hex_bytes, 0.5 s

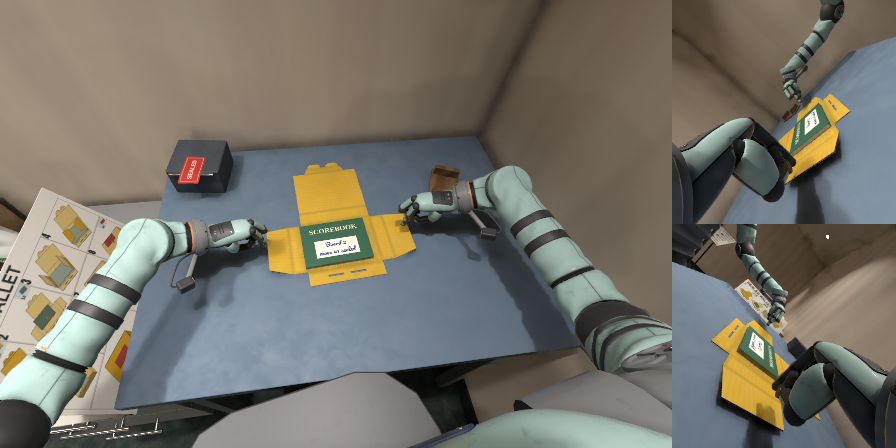R 167 565 398, -45 89 3, -89 -45 6, 0, tips 18 37 68, 14 40 105, 5 37 63. L -138 567 338, 43 88 21, -79 48 -39, 0, tips 18 -37 68, 15 -40 104, 5 -37 62. Base. Head -17 50. Camera 1390, 2 82 57, 100 -3 0

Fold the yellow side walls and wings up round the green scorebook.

7905DC86D6A58127E8FFF8008008008008008008008008007F390B9258ED80D7F9FFF800800800800801803800800800800800800800800
